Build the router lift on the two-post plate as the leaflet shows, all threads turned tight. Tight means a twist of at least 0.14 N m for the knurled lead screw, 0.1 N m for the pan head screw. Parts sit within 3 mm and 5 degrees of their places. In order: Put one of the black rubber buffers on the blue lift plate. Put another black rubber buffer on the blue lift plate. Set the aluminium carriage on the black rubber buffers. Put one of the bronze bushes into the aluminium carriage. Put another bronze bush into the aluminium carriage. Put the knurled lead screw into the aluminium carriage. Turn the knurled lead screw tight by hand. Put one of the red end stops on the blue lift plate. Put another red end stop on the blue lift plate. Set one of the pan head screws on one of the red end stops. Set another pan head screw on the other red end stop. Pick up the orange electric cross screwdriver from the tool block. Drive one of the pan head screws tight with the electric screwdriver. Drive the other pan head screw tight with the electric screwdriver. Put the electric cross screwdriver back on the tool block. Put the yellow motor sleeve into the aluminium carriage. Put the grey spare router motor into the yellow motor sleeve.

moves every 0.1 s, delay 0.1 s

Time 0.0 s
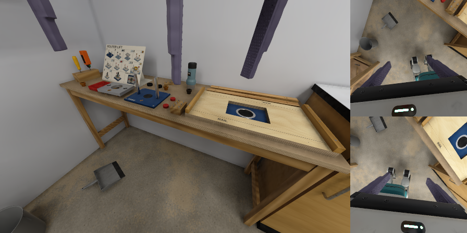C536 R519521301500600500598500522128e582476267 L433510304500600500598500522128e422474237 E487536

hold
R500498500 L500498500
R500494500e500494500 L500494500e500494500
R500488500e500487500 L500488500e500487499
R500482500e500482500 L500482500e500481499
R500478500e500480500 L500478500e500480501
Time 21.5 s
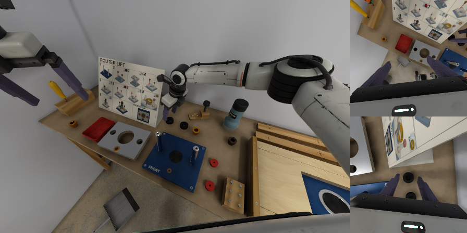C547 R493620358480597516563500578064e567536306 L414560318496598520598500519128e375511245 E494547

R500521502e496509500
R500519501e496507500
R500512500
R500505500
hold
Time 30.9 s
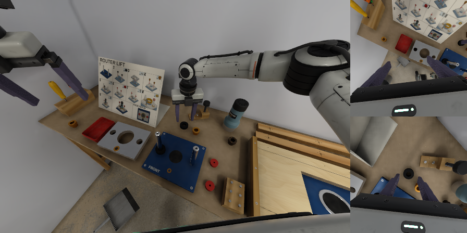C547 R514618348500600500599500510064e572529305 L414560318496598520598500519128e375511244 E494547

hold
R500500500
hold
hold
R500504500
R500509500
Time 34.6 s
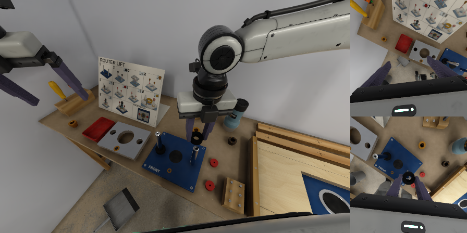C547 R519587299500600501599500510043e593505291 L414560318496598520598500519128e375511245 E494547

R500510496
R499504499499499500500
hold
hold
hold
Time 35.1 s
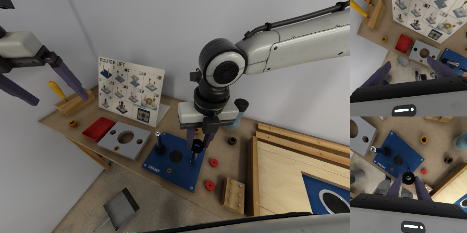C547 R520590296500600500599500511043e593506292 L414560318496598520598500519128e375511245 E494547

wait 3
R500501500
R500502500
R500503500
R500504500
R500504500
R500504500
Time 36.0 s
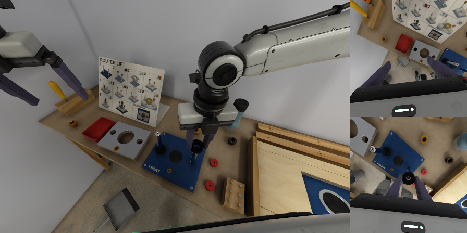C547 R519592296500600500599500511043e593507292 L414560318496598520598500519128e375511245 E494547

R500504500
R500504499
R500504500
R500503500
hold
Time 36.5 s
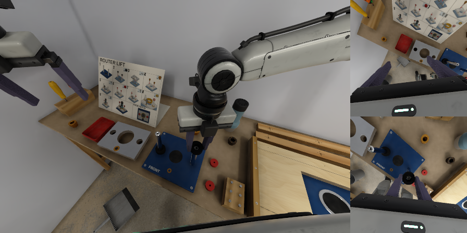C547 R519594296500600500599500511043e592508293 L414560318496598520598500519128e375511244 E494547

hold
R500504500
R500510500
R500518500
R500525500
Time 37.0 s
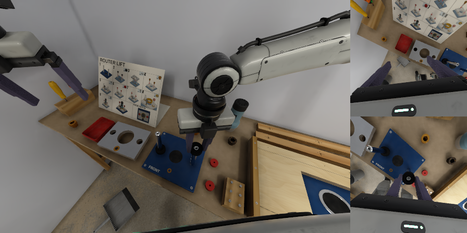C547 R519596296500600500599500511043e592509294 L414560318496598520598500519128e375511245 E494547

R500530500e494511507
R500533500
R500534500
R500533500
R500531500
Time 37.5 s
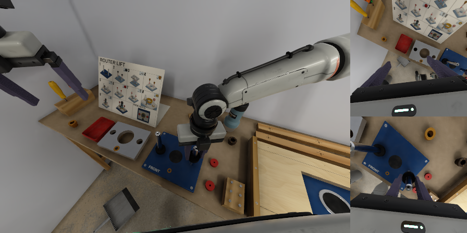C547 R520615296500600499599500511044e588518299 L414560318496598520598500519128e375511244 E494547

R500528500
R500520500
R501512500e497504502
R500505500
hold
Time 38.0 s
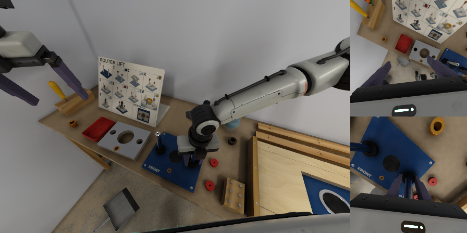C547 R520626296500600500599500511044e586523301 L414560318496598521598500519128e375511245 E494547

hold
R500500500500500500516 L500500500500500500460
L500500500500500500460
L500500500500500500460
L500500500500500500460
L500500500500500500481
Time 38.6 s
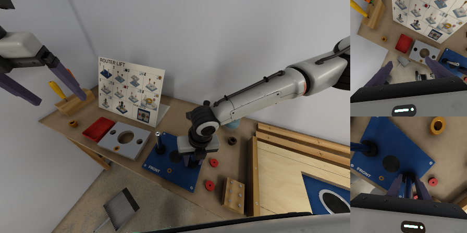C547 R520626296500600500599500511044e586523301 L414560318496598520598500519105e375511245 E494547

hold
R500496500 L501503501500501500500
R500488500 L502508502499502500500
R500476500 L504517504498505500500
R501462501 L507527507497509499500
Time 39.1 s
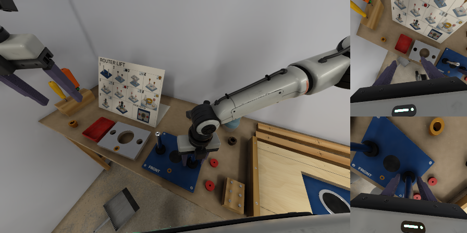C547 R519624296500600500599500511060e586522300 L414562319496598520599500517086e375512245 E494547

R501452501 L509534509496511499500
R502447501e511472485 L509536509496511500500
R506447504500501500500 L510537509496511500500
R510449508501501500500 L510537510496511500500e507507517
R519456515502501500500 L510538510496512500500e509506519
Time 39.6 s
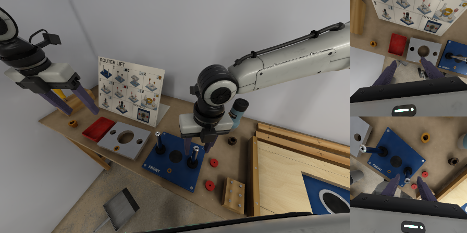C547 R521598297499600500599500510060e593509293 L419579323500599513600500498086e377517253 E494547

R530466523503502500500 L509538510496512501500
R537473529504502500500 L509537509496511501500
R539476531505502500500 L509537510496511501500
R539476531505502499500 L508538509496511501500
R539476531505502499500e521502480 L507538508497510501500
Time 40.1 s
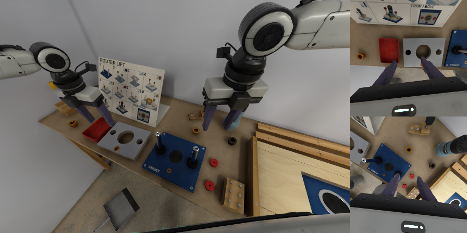C547 R539578311498600508600501507060e612508279 L424603329500600503597500474086e384524266 E494547

R538475531505503500500 L505533506498507500500
R539475530505503500500 L503525503499503500500e506508508
R538476530505502499500 L501515501500501500500
R537477529505502499500
R530481524505502499500
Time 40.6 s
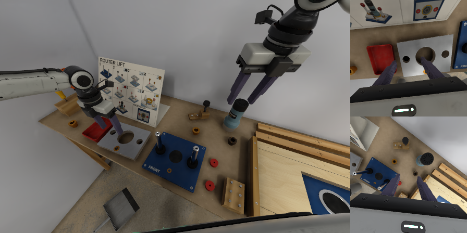C547 R560564328499599517600501503060e620510271 L426617331500600500594500465086e387529271 E494547

R521486517
R512492509502501499500
R504497504
L500500500
hold
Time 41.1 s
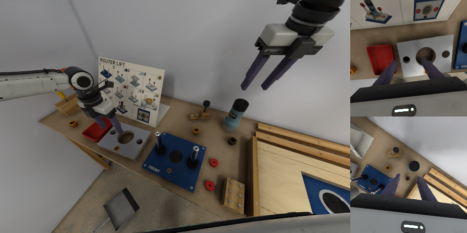C547 R568559334500598521600500501060e621511270 L426616331500600500594500465086e387528270 E494547

hold
hold
L500505500
L500510500
L499517500
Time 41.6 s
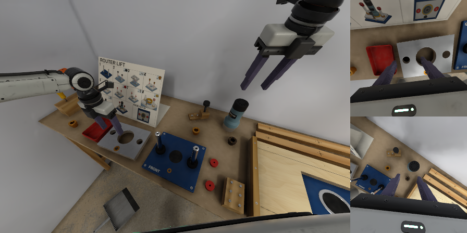C547 R568559334500598521600500501060e621511270 L426618331500600500594500465086e387529271 E494547

L499521500
L500518501
L500512500
L500506500
hold
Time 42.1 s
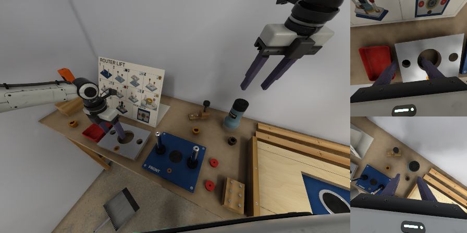C547 R568559334500598521600500501060e621511270 L426626331500600500594500466086e388533272 E494547

hold
hold
L501500500500500501460
L500500500500500501460
L500500500500500500460
hold
